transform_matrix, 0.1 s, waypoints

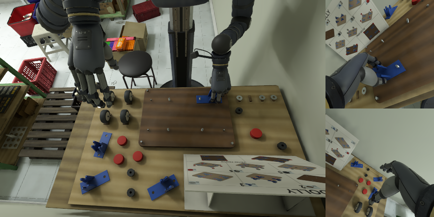R 585 -177 1237, 0 0 -100, 100 0 0, 96, tips 15 -12 123, 21 106 124, 4 106 125, -13 107 122, -28 104 102. L 408 139 914, -2 1 -100, -100 -2 2, 33, tips 14 -21 127, 22 -69 127, 3 -70 128, -9 -33 67, -20 -34 61. Camera 840 -1 1548, -50 -12 -86, -5 99 -11
right matrix: 0.000 1.000 -0.001 0.585 1.000 0.000 0.000 -0.177 0.000 -0.001 -1.000 1.237; gripper: 0.096; thumb: 0.015 -0.012 0.123; index: 0.021 0.106 0.124; middle: 0.004 0.106 0.125; ring: -0.013 0.107 0.122; little: -0.028 0.104 0.102
left matrix: 0.019 -1.000 -0.022 0.408 -1.000 -0.019 0.009 0.139 -0.009 0.022 -1.000 0.914; gripper: 0.033; thumb: 0.014 -0.021 0.127; index: 0.022 -0.069 0.127; middle: 0.003 -0.070 0.128; ring: -0.009 -0.033 0.067; little: -0.020 -0.034 0.061

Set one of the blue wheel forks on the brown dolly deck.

left matrix: 0.010 -1.000 -0.017 0.408 -1.000 -0.010 0.003 0.139 -0.004 0.017 -1.000 0.913; gripper: 0.079; thumb: 0.018 0.006 0.122; index: 0.022 -0.091 0.126; middle: 0.003 -0.089 0.128; little: -0.019 -0.034 0.061
